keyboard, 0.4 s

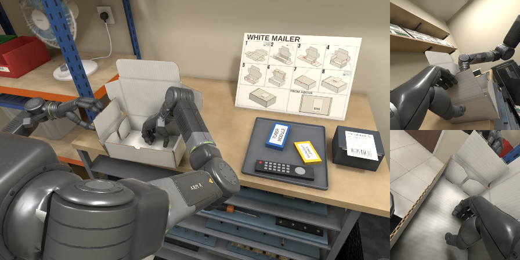R -179 603 700, 0 100 1, -93 0 36, 44, tips 15 17 124, 21 75 125, 4 77 125, -13 78 122, -27 80 109. L -381 507 724, 78 59 -20, -61 79 -7, 52, tips 15 -13 124, 21 -80 126, 4 -80 125, -13 -81 122, -28 -82 110. Base. Camera 1470, -4 62 78, 100 7 0

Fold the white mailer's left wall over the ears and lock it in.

L> d38 f1 w4 i10 e10 j8 x24 thumb 1 -21 -3 index 0 12 -2 middle 0 6 0 ring 0 6 0 little 0 5 0
